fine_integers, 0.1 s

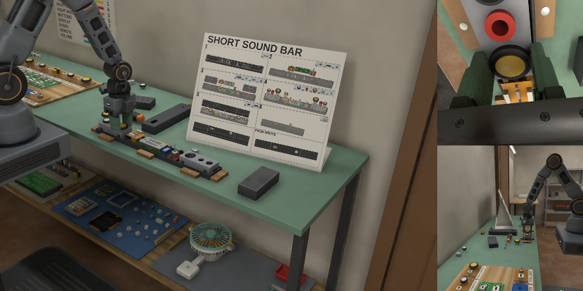R 388 -93 52, -1 -1 -100, 100 2 -1, 41. Base. Camera -519 -1153 695, 72 52 -46, 60 -80 4
38784,-9331,5172,-21996,-22425,118,4133,0,0,0

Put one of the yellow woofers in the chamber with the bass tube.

38784,-9329,5008,-21992,-22418,103,3195,-2,0,0
